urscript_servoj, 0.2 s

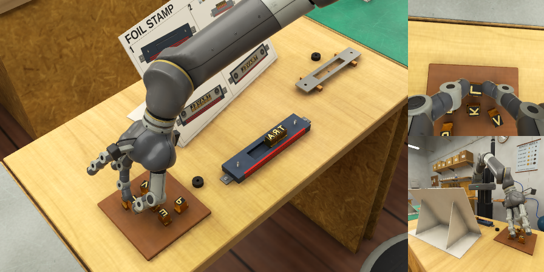R joints -51 70 6 55 9 38 25, 488 711 80, 2 46 -89, 100 5 5, 15, tips 0 -20 176, 30 107 171, 0 18 178, -30 106 171. Torso joints 911. Camera -110 920 882, 58 -38 -72, -61 -79 -7
servoj([-0.8894, 1.2251, 0.1099, 0.9685, 0.1505, 0.6685, 0.4294])
rq_move(230)
set_thumb([0.000, -0.020, 0.176])
set_index([0.030, 0.107, 0.171])
set_middle([0.000, 0.018, 0.178])
set_ring([-0.030, 0.106, 0.171])
set_torso([0.911])

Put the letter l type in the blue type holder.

servoj([-0.7451, 1.1276, 0.2519, 1.2187, 0.2330, 0.4870, 0.3148])
rq_move(254)
set_thumb([0.000, -0.009, 0.172])
set_index([0.030, 0.100, 0.175])
set_middle([0.000, 0.001, 0.172])
set_ring([-0.030, 0.098, 0.176])
